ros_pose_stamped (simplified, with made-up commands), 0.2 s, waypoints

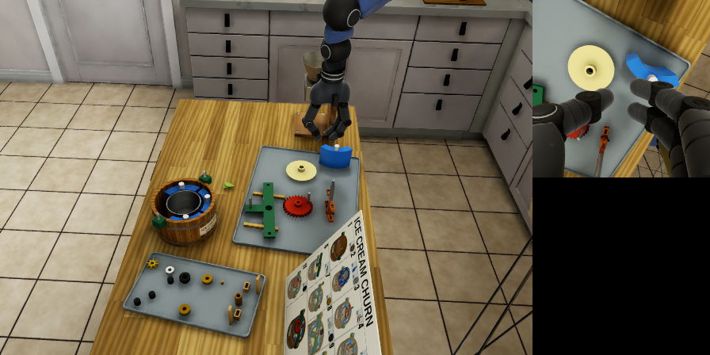R 623 -463 145, 0 1 -100, -91 -42 -1, 16, tips 0 -20 177, 15 19 178, -15 19 178. Base. Camera 581 627 947, 14 -73 -67, -98 -20 1
pose: {position: {x: 0.6226, y: -0.4628, z: 0.1450}, orientation: {x: -0.842, y: 0.539, z: 0.002, w: 0.007}}
gripper: {position: 0.0165}
thumb: {thumb_x: 0.0000, thumb_y: -0.0202, thumb_z: 0.1765}
index: {index_x: 0.0152, index_y: 0.0191, index_z: 0.1784}
middle: {middle_x: -0.0152, middle_y: 0.0186, middle_z: 0.1777}
base: {forward: 0.0000, left: 0.0000, turn_left: 0.000}

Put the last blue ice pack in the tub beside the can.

pose: {position: {x: 0.5932, y: -0.4918, z: 0.1290}, orientation: {x: -0.847, y: 0.532, z: 0.006, w: 0.002}}
gripper: {position: 0.0166}
thumb: {thumb_x: 0.0000, thumb_y: -0.0200, thumb_z: 0.1763}
index: {index_x: 0.0152, index_y: 0.0189, index_z: 0.1785}
middle: {middle_x: -0.0152, middle_y: 0.0182, middle_z: 0.1778}
base: {forward: 0.0000, left: 0.0001, turn_left: 0.001}
